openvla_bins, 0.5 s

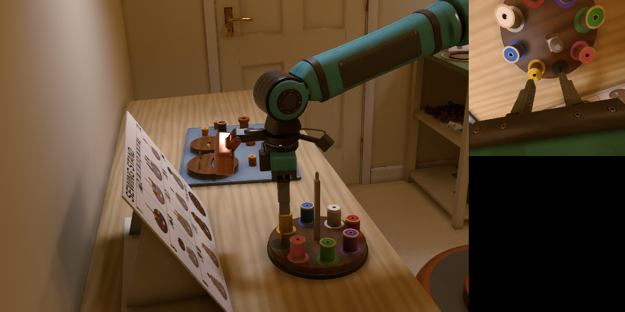R 100 94 1045, 6 92 38, -2 38 -92, 42. Camera 601, -6 -92 -39

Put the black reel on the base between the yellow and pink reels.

108 89 210 129 136 131 98
